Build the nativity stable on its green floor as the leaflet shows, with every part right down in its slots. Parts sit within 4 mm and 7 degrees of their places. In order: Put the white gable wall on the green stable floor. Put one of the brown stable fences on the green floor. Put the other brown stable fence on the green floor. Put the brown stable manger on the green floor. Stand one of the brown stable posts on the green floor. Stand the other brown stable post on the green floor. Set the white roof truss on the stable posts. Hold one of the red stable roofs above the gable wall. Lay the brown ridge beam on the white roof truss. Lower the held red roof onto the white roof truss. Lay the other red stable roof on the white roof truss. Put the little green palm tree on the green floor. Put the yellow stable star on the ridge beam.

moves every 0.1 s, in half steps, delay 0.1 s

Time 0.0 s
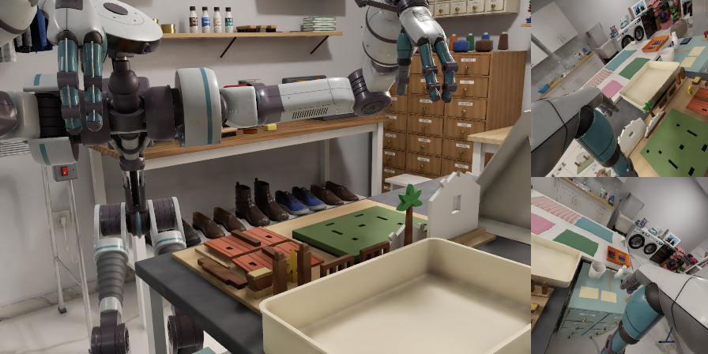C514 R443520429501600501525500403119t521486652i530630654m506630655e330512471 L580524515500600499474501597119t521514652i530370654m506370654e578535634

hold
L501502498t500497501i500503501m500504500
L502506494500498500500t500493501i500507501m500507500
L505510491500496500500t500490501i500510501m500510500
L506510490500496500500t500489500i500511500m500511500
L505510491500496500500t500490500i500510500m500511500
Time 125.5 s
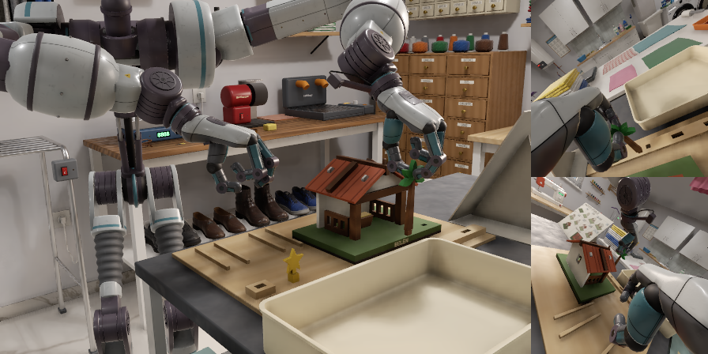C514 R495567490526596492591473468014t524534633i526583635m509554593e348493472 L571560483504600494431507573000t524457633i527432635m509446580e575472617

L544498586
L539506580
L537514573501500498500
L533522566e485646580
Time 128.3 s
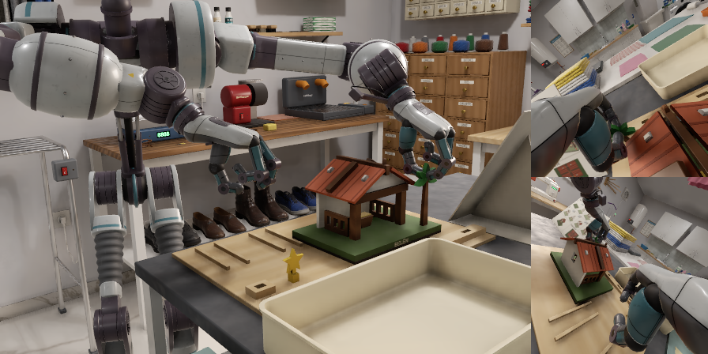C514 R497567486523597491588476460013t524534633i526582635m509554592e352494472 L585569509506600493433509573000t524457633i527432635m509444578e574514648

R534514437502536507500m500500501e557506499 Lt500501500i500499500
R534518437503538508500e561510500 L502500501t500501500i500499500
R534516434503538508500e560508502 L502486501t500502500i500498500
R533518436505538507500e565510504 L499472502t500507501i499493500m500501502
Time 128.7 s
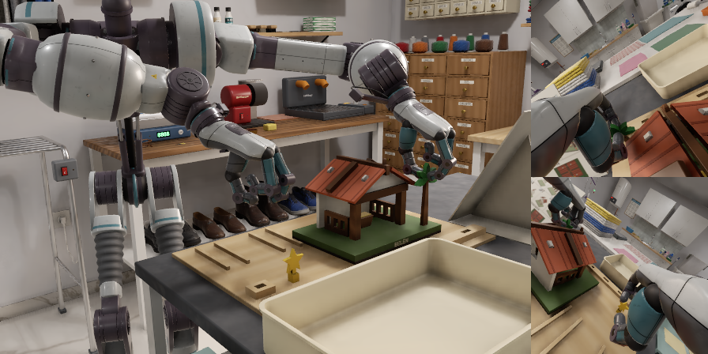C514 R503571474515598490577482438012t524535633i526581635m509554593e363495472 L585569509506600493433509573001t524459633i527430635m509444578e574514648

R533522436505538507500e567514506 L497462503t500509500i498489500m500501507
R534524437505540507500e567516508 L496454507497504500500t500507501
R532526440505538507500e566518510 L499460528497514497500t500502500i499494500m500500507
R528530447503536505500e560522510 L502472555495522496500t500499500m499500507
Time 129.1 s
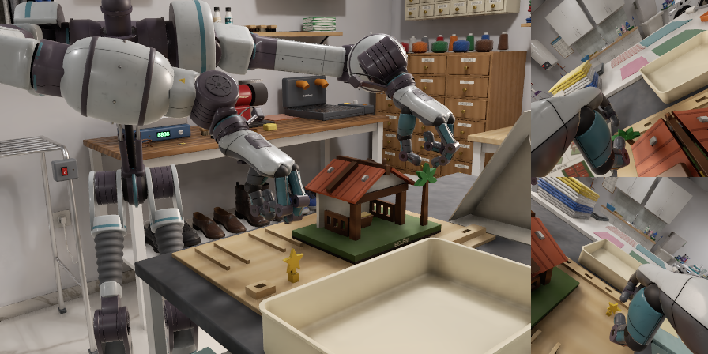C514 R509575461508599492558489420012t524535633i526581635m509554593e376498473 L585560511506599491435510576014t524467634i526419635m509445585e572519651

R519530463502528504500e549522508 L507490583494530498500m499500507
R513522479502520501500e536516508 L508496597493536496500m500501505
R505512491 L508504606491540495500
L507506604491540495500m500500501
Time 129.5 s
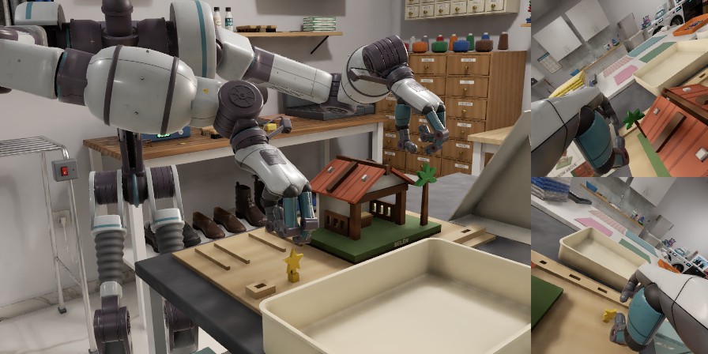C514 R512580456505600494546492412012t524535633i526581635m509554593e383501475 L586559529507599485455516588013t524465633i526418635m509446592e557543669

R498504499499500502500 L508514606491540498500
L509518604491540498500
L512526601491540498500
L510530594492538501500
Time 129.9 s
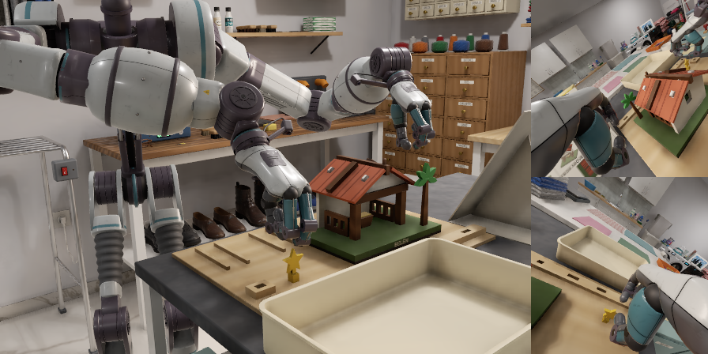C514 R512581456504600493546492412012t524535633i526581635m509554593e383501475 L588562549505597477481523595013t524465633i526418635m508445593e541556684

L509532572493532502500
L504530544496522502500
L503522518499512502500
L500510506
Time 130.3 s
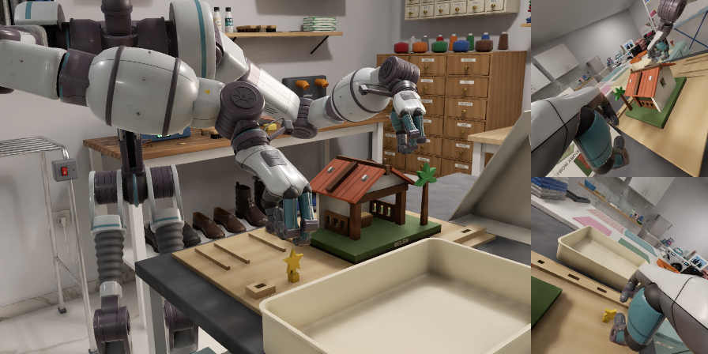C514 R512581456504600493546492412012t524535633i526581635m509554593e383501475 L589568560501596473497527596013t524465633i526418635m508445593e533561688

hold
hold
hold
R503516500
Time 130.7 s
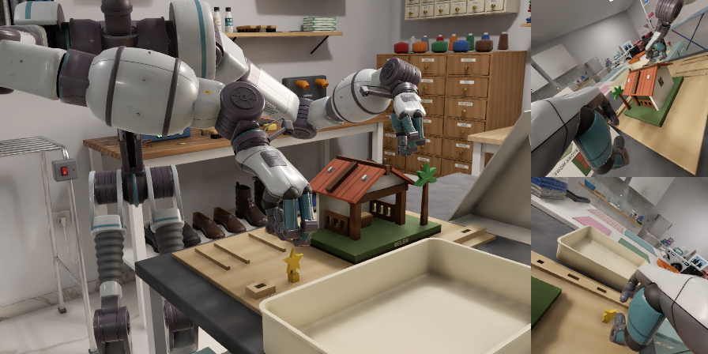C514 R512581456504600493546492412012t524535633i526581635m509554593e383501475 L589568560500596473497527596013t524465633i526418635m508445593e533561688

R506532500501502498500t500501500i500499500
R504544498t500504500i500495500
R503540497
R501536498t500504500i500495500e506516502
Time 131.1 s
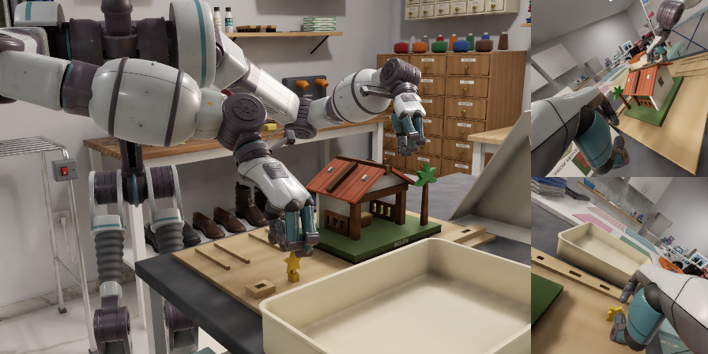C514 R513588456505600494545492411008t524537633i526578635m509554593e384506475 L589568560500596473497527596013t524465633i526418635m508445593e533561688

R501528498i500495500
R501512498i500495500
Rt500502500i501495500
R500500500t500503500i501495500
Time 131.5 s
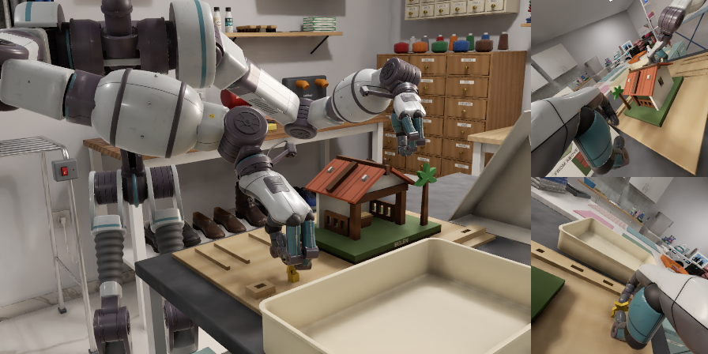C514 R513591455505600494545492411003t524540633i527572635m509554593e385508475 L589568560500596473497527596013t524465633i526418635m508445593e533561688

Rt500504500i501495500
Rt500504500i500495500
Rt500504500i500496500
Rt500501500i499500500
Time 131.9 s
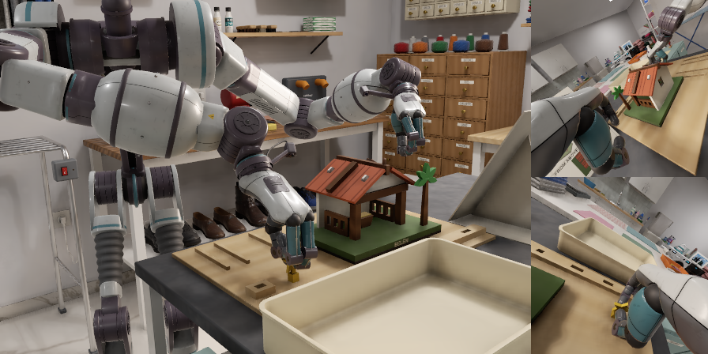C514 R513591455505600494545492411000t524544634i527567636m509554593e385508475 L589568560500596473497527596013t524465633i526418635m508445593e533561688

Rt500502499i500498499m500500499
Rt501504497i501496497m500500496
Rt501506496i501493496
Rm500500496
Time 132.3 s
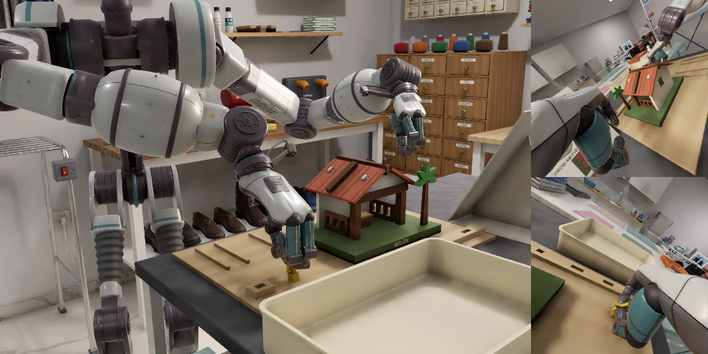C514 R513591455505600494545492411000t524545633i528567635m509554590e385508475 L589568560500596473497527596013t524465633i526418635m508445593e533561688

R500492500t500506498i501493497m500500496
R499480502m500500496
R500466503m500500496
R506456505m500500496
